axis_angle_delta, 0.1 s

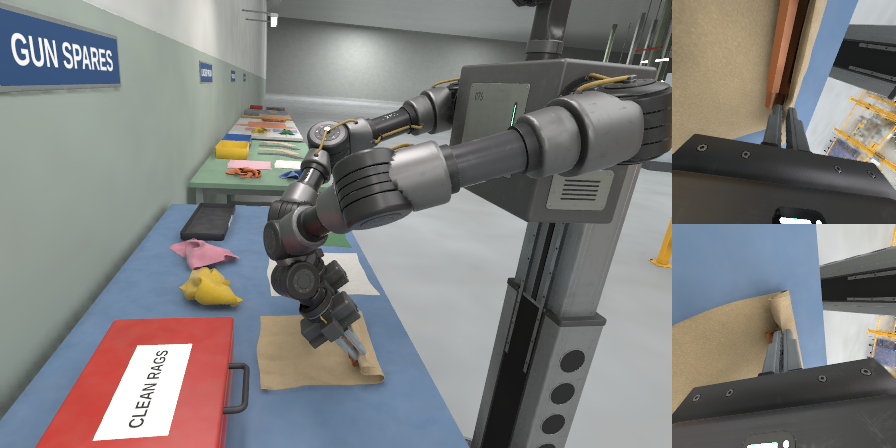R 381 -56 842, -64 2 -77, -77 3 64, 2. L 388 96 842, -64 2 -77, -77 3 64, 8. Base. Camera 587 791 1351, -18 -93 -32, -98 17 7

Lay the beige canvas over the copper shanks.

right position: 0.7 -0.1 0.4; rotation: -0.71 0.63 0.32 0.1; gripper: 2.0
left position: 0.7 -0.1 0.4; gripper: 2.1
base: 0.0 0.0 0.0
